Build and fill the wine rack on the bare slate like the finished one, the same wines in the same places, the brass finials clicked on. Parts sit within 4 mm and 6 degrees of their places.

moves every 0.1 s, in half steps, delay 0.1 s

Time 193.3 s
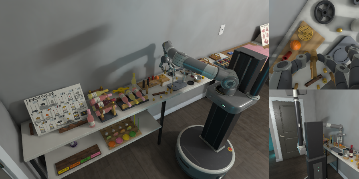C538 R578739636503600499591497459015t500479675i530596676m500517677r470594676e586656537

R420492430498502499500
R420494430497504501500
R419496432499504502500
R420498430500504500500
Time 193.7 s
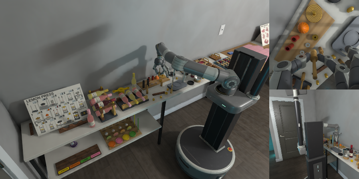C538 R562737622503600499590496457015t500479675i530596676m500517677r470594676e584656528

R418498429
R418500429500502500500e492520460
R420502430499504502500e493522464
R420504430e493522468
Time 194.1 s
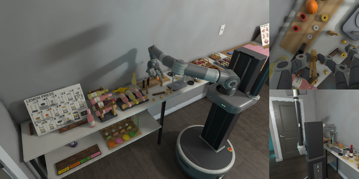C538 R543737607504600499589496455015t500479675i530596676m500517677r470594676e582659518

R419500432499502502500
R420502430500504500500
R421504432500504500500
R428508437
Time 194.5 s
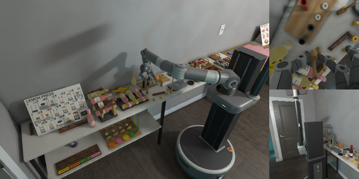C538 R523738589504600499588496452015t500479675i530596676m500517677r470594676e580665511

R441512449497502501500
R466520470
R489528490
R498520499
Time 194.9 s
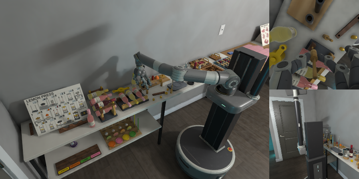C538 R513741580504600498587496451015t500479675i530596676m500517677r470594676e580668512

hold
hold
hold
R502504507
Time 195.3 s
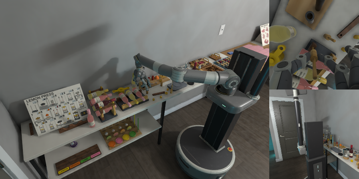C538 R512743580503600498587496451015t500479675i530596676m500517677r470594676e580669512

R505510512
R503512509
R501510503
R500510500
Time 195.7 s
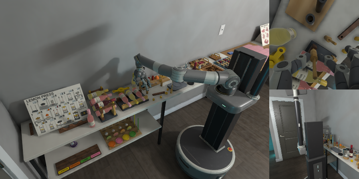C538 R513745582503600498587496451015t500479675i530596676m500517677r470594676e580670513

R500512500
R500514500
R500514500
R500514500
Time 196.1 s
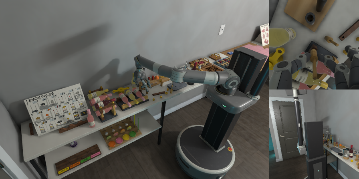C538 R513748582503600498587496451015t500479675i530596676m500517677r470594676e579671513

R500512500
hold
hold
Rt500520492i500499500m500470486
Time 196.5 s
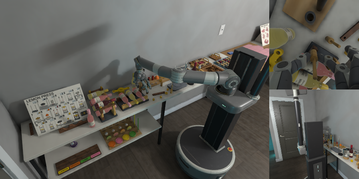C538 R513750582503600498587496451015t500479675i530595676m500517677r470594676e579672513

Rt500507498m500489497
Rt500499500i500501500m500501500
Rt500498500i500501500m500502500
Rt500497500m500502500
Rt500497500m500503500
Rt500497500
Ri500507497m500504500r500507497
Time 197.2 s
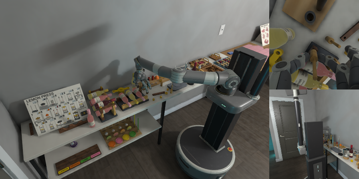C538 R513750582503600498587496451023t500475675i530596676m500521678r470594676e579673513

Ri500516491r500516491
Rt500499500i500518489m500503500r500517491
R502496501t500498501i500516489r500516490
R502476501i500513490r500514490
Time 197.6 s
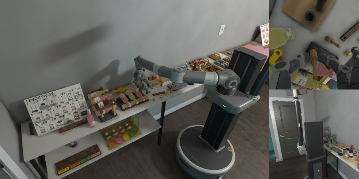C538 R513750582503600498587496451029t500473675i530614665m500525678r470613666e579672513

R500450500i500509493r500511491e503482499
R500428500i500506495
R501418498r500504497
R500414500
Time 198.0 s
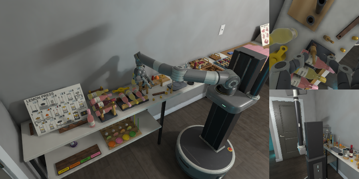C538 R513738582503600498587496451030t500472676i530623658m500525678r470623658e580668513

R502414501r500501499
R511414506500496500500
R521412513500490500500t500498500m500503500
R541416524500484500500
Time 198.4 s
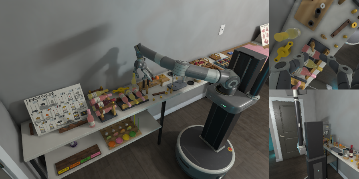C538 R514719583503600498588497453030t500472676i530624657m500526678r470624657e582657514

R558424534501476498500
R568432537501470498500e520444502
R571436540498470499500e524446504
R576446544498468499500
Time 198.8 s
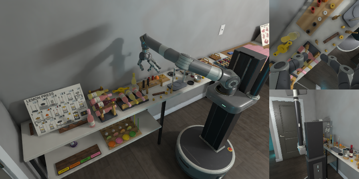C538 R527702590503600499596497471035t500470676i530624657m500528678r470625657e587644514

R581458547501466498500
R584478546501464498500
R584494546501464498500
R585512549501464498500
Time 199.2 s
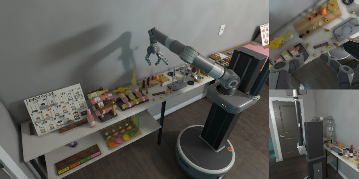C538 R545695600503600499600497497035t500470676i530624657m500528678r470625657e593632515

R585526549501464498500
R582542546501466498500
R574554543502468501500
R557572533502476501500
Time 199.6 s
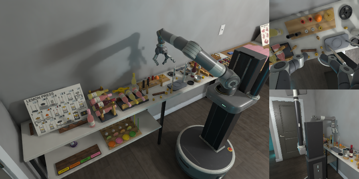C538 R564702611503600500597497524035t500470676i530624657m500528678r470625657e598625518

R539588521501484498500e484526510
R518600510501492498500
R503602503
R501592498
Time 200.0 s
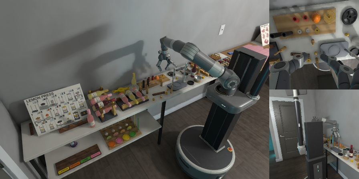C538 R571725615503600500593497535035t500470676i530624657m500528678r470625657e594631522

R501580498
R500560500
R500540500
R500518500
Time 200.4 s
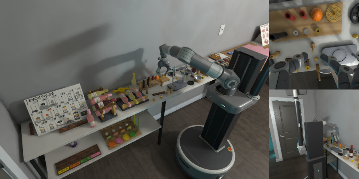C538 R571739615503600501594497535035t500470676i530624657m500528678r470625657e590638523

hold
hold
R499520497
R497544497502500501500
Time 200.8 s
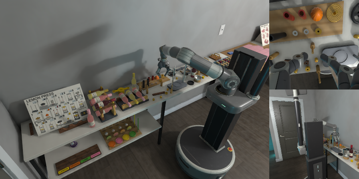C538 R571739615503600501594497535035t500470676i530624657m500528678r470625657e590638523

R498558499
R498562499
R500564500e484540505
R500560500
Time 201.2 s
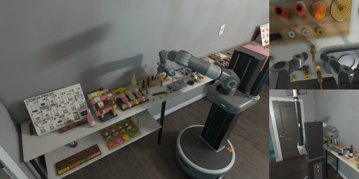C538 R571754615503600501594496535035t500470676i530624657m500528678r470625657e587646525

R500546500
R502528501
R503514499
hold
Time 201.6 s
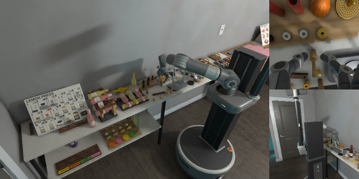C538 R571762615503600502594497535035t500470676i530624657m500528678r470625657e585651526

hold
Rt500504500m500497500
Rt500511500m500489500
Rm500489500
Rt500508498i500498502m500489497r500498502
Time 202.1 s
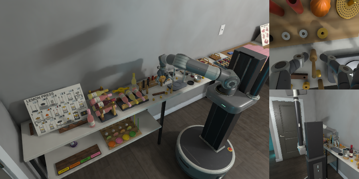C538 R571762614503600502594497535028t500474676i530624657m500525678r470625657e585650525

Rt500519492i500493506m500473488r500493506
Rt500528486i500493506m500459477r500493506
R500496500i500492506m500462479r500492506
R500474500t500526488i500492506r500492506
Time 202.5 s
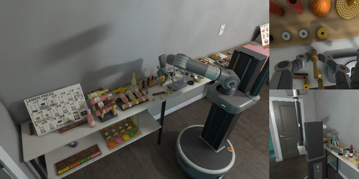C538 R571762614503600502594497535015t500480675i530619662m500518677r470620661e585650525

R500448500i500492506m500463480r500492506
R500428500i500492505r500492505
R500416500t500525489i500492505r500492505
R500412500t500524489i500492505m500463481r500492505
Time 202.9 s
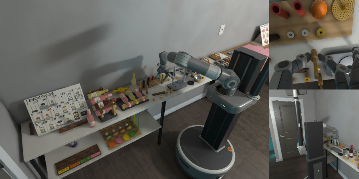C538 R571752615503600502594497535015t500480675i530609669m500518677r470610668e587644524

R500412500i500492504r500492505
R500414500m500464481r500492504
R500414500e517466493
R500414500i500495502
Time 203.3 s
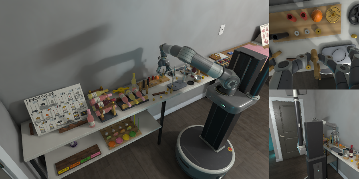C538 R571732615503600502594497535015t500480675i530599674m500518677r470600674e592634521

R498414499r500497501
R500412500
R497414495
R487418481498498499500
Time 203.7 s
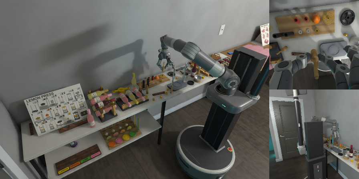C538 R571713614503600502594497535015t500480675i530595676m500518677r470595676e597626520

R472428464498494499500
R456454441500488500500
R445484423500486500500
R439508415499486497500
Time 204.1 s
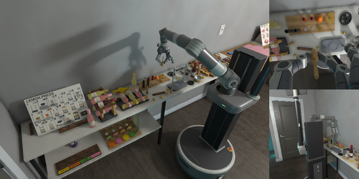C538 R563697604502600502591497540015t500480675i530595676m500518677r470595676e602619512

R439520415499484497500
R439524415498484499500e493516449
R439522415499486502500
R437522414499486502500
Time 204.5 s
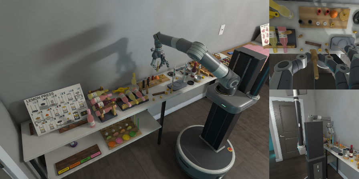C538 R551701588503600502587496550015t500480675i530595676m500518677r470595676e601621503

R439524415498484499500
R441528418498486499500
R442536420500486500500
R451558431499488502500
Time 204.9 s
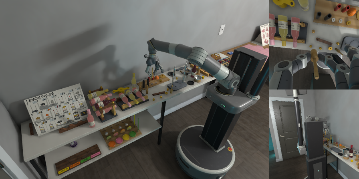C538 R536707567503600502580496560015t500480675i530595676m500518677r470595676e599627492

R462578448499490502500
R478594470
R490600486500498500500e476550484
R499594497e476548490
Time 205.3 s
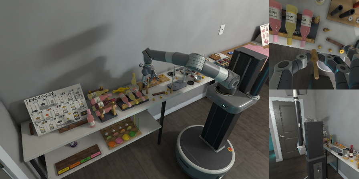C538 R529723557503600502576496565015t500480675i530595676m500518677r470595676e596633488

R501582503
R501560503
R502540501
R500520500
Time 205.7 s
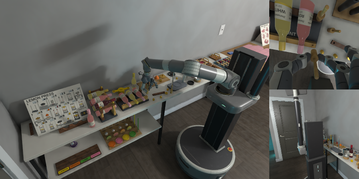C538 R529741557503600502576496565015t500480675i530595676m500518677r470595676e591642487

hold
hold
hold
R495504503
R489512507
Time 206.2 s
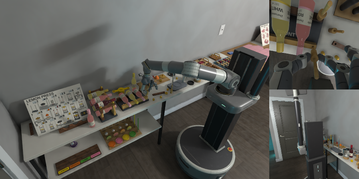C538 R528743557503600502576496565015t500480675i530595676m500518677r470595676e591644487

R492514506
R497510503
R500508500
R500512500
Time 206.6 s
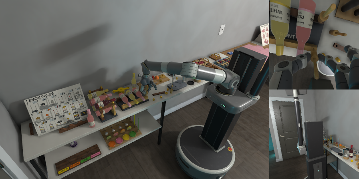C538 R527746558503600502576496565015t500480675i530595676m500518677r470595676e590646488

R500514500
R500514500
R500514500
R500512500
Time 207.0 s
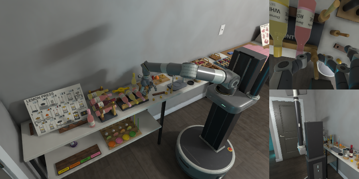C538 R527749558503600502576496565015t500480675i530595676m500518677r470595676e589648489

R500506500
hold
hold
Rt500512495m500481492
Rt500499500m500499500
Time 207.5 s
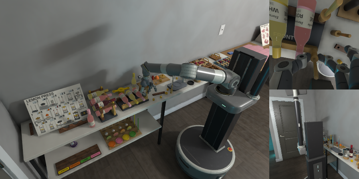C538 R527750558503600502576496565015t500480675i530595676m500518677r470595676e589648489

Rt500499500m500501500
Rt500498500m500502500
Rt500497500m500503500
Rt500496500m500503500
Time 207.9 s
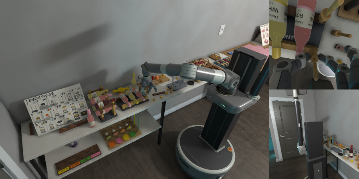C538 R527750558503600502576496565021t500477675i530595676m500521677r470595676e589648489

hold
Rt500497500i500512494m500502500r500512494
Ri500520489m500502500r500520489
Rt500498501i500520488r500520488
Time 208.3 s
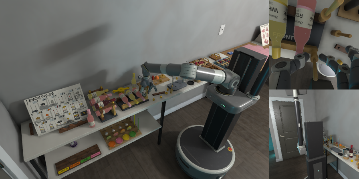C538 R527750558503600502576496565027t500474675i530601673m500524677r470602673e589648489

R500488500i500516489m500502501r500516489
R500464500i500511491r500511491
R502442501t500499500i500507494r500507494
R502426501r500503497
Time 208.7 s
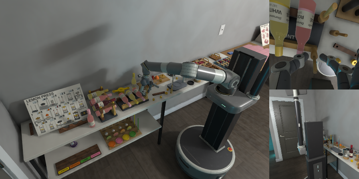C538 R527743558503600502576496565031t500472676i530622659m500526678r470621661e590644489

R504420499500502500500i500502498r500505496
R513418500502506501500e522462490
R535438501502514501500t500498500i500501499m500502500r500503497e527466475
R565470502503524503500e532472460
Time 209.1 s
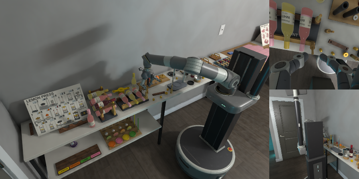C538 R529728558502600503578496562031t500472676i530624657m500526678r470624657e594637487

R580496505507530504500e533480450
R586508507508534502500
R585512509508534502500
R582514514510534503500
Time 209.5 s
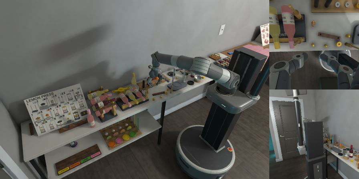C538 R549727560500600508592497539035t500470676i530624657m500528678r470625657e602632475

R579514517510534501500
R575514522508534501500
R573514528508534501500
R571514534509534499500
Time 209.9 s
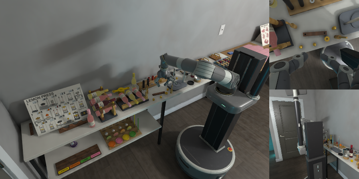C538 R564730564500599514599498516035t500470676i530624657m500528678r470625657e605633469

R566512536509532499500
R562512541511532499500
R563514546509534497500
R560514549509534497500
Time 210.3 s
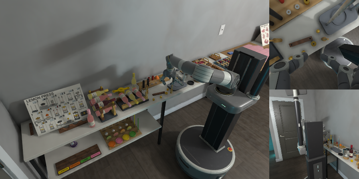C538 R579733573505598520600497491035t500470676i530624657m500528678r470625657e603638467

R553514549509532497500
R546514545507528498500e470542515
R534516532505520497500e477534513
R518524516e485524508
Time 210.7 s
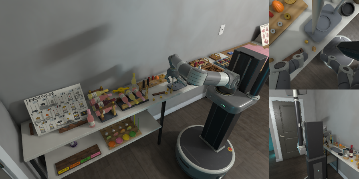C538 R591736583511596524595497468035t500470676i530624657m500528678r470625657e597647470

R507522504503502499500e493514502
R502510501e497510495
hold
hold
